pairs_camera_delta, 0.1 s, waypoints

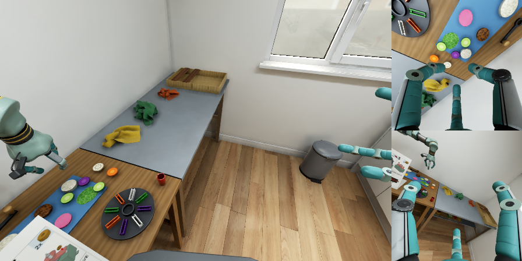R 314 14 308, -86 -26 43, 50 -62 61, 142, tips 0 -82 147, 71 41 147, -71 41 147. L -469 107 542, -13 62 78, -69 51 -52, 52, tips 0 34 147, 29 -17 147, -30 -17 147. Base. Camera 669, 0 -77 -63

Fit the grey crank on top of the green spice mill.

R: position x=+0 y=+0 z=+0 rotation rx=+0.1 ry=+0.0 rz=+0.0 | L: position x=-107 y=+60 z=+16 rotation rx=-0.1 ry=-4.1 rz=-2.1 grip=-1 thumb thumb_x=+0 thumb_y=-1 thumb_z=-1 index index_x=+0 index_y=+0 index_z=+0 middle middle_x=+0 middle_y=+0 middle_z=+0 | base forward=+0 left=+0 turn_left=+0.0
